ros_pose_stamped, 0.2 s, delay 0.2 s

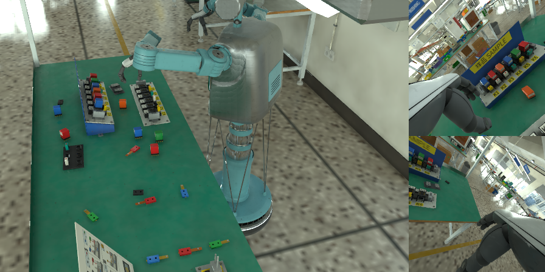R 441 -320 1076, 0 0 -100, 100 0 0, 96, tips 15 -11 123, 21 104 124, 4 105 125. L 476 280 1038, 1 -1 -100, -71 -70 0, 54, tips 15 -13 124, 21 -81 125, 4 -82 125. Base. Camera -619 1693 1993, 36 -72 -59, -89 -46 3
right_pose: {position: {x: 0.4413, y: -0.3203, z: 1.0756}, orientation: {x: -0.707, y: -0.707, z: 0.000, w: 0.000}}
right_gripper: {position: 0.0960}
right_thumb: {thumb_x: 0.0153, thumb_y: -0.0109, thumb_z: 0.1234}
right_index: {index_x: 0.0213, index_y: 0.1042, index_z: 0.1243}
right_middle: {middle_x: 0.0040, middle_y: 0.1052, middle_z: 0.1252}
left_pose: {position: {x: 0.4757, y: 0.2797, z: 1.0383}, orientation: {x: 0.923, y: -0.386, z: 0.007, w: 0.003}}
left_gripper: {position: 0.0537}
left_thumb: {thumb_x: 0.0148, thumb_y: -0.0126, thumb_z: 0.1241}
left_index: {index_x: 0.0212, index_y: -0.0810, index_z: 0.1254}
left_middle: {middle_x: 0.0037, middle_y: -0.0817, middle_z: 0.1253}
base: {forward: 0.0000, left: 0.0000, turn_left: 0.000}

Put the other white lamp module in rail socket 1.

right_pose: {position: {x: 0.4415, y: -0.3202, z: 1.0760}, orientation: {x: -0.707, y: -0.707, z: 0.001, w: 0.000}}
right_thumb: {thumb_x: 0.0147, thumb_y: -0.0116, thumb_z: 0.1232}
right_middle: {middle_x: 0.0041, middle_y: 0.1058, middle_z: 0.1251}
left_pose: {position: {x: 0.4940, y: 0.3953, z: 1.0110}, orientation: {x: 0.921, y: -0.390, z: 0.004, w: 0.000}}
left_gripper: {position: 0.0535}
left_thumb: {thumb_x: 0.0149, thumb_y: -0.0127, thumb_z: 0.1242}
left_index: {index_x: 0.0210, index_y: -0.0806, index_z: 0.1254}
base: {forward: 0.0001, left: 0.0002, turn_left: 0.000}
